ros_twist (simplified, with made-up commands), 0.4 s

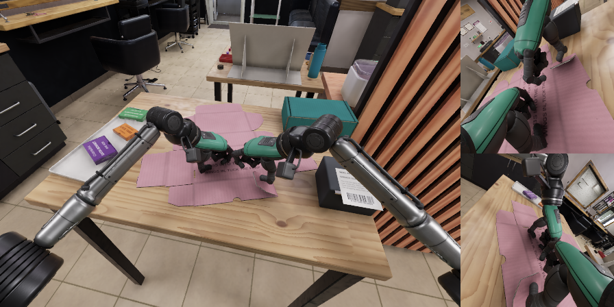R 499 -107 26, 6 6 -100, 66 75 9, 30, tips 16 16 107, 16 77 108, 6 44 74, -10 40 66, -21 39 60. L 557 -18 -5, 2 -1 -100, -41 91 -2, 15, tips 15 -25 103, 18 -67 105, 6 -44 73, -9 -41 65, -21 -39 58. Base. Head -6 34. Camera 162 -9 433, 71 -9 -69, -10 -99 2

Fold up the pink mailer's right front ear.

right_twist: {linear: {x: 0.005, y: -0.095, z: 0.086}, angular: {x: 0.00, y: 0.00, z: 0.00}}
right_gripper: {position: 0.029}
right_thumb: {thumb_x: -0.001, thumb_y: 0.005, thumb_z: 0.001}
right_index: {index_x: 0.000, index_y: 0.000, index_z: 0.000}
right_middle: {middle_x: 0.000, middle_y: 0.000, middle_z: 0.000}
right_ring: {ring_x: 0.000, ring_y: 0.000, ring_z: 0.000}
right_little: {little_x: 0.000, little_y: 0.000, little_z: 0.000}
left_twist: {linear: {x: 0.000, y: 0.000, z: 0.000}, angular: {x: 0.00, y: 0.00, z: 0.00}}
left_gripper: {position: 0.020}
left_thumb: {thumb_x: 0.000, thumb_y: 0.000, thumb_z: 0.000}
left_index: {index_x: 0.000, index_y: 0.000, index_z: 0.000}
left_middle: {middle_x: 0.000, middle_y: 0.000, middle_z: 0.000}
left_ring: {ring_x: 0.000, ring_y: 0.000, ring_z: 0.000}
left_little: {little_x: 0.000, little_y: 0.000, little_z: 0.000}
cmd_vel: {linear: {x: 0.000, y: 0.000}, angular: {z: 0.000}}
head: {pan: 0.00, tilt: 0.00}
